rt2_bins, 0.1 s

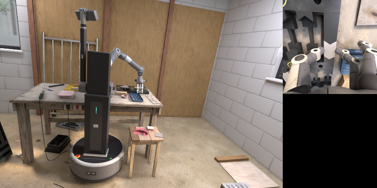R 515 -405 45, 0 0 -100, -99 -16 0, 32, tips 0 -29 175, 30 94 176, 0 26 178, -30 94 176. Base. Camera -1557 -324 600, 96 -6 -28, -3 -99 11

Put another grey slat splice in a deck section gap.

0 128 128 128 128 128 128 196 128 127 128 128 128 128 128 129 128 128 128 128 128 128 128
